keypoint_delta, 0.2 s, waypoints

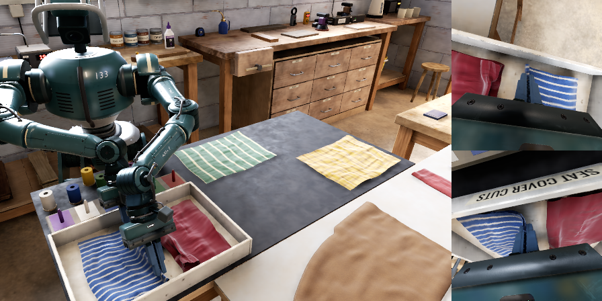R -238 614 660, 19 93 -31, 80 4 59, 2. L -139 612 523, 26 88 -40, -81 -3 -59, 3. Base. Camera 651, 1 50 87, 100 -2 0

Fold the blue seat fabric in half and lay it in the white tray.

R495471495494497493486499487 L495470494494499495486501489 B500500500
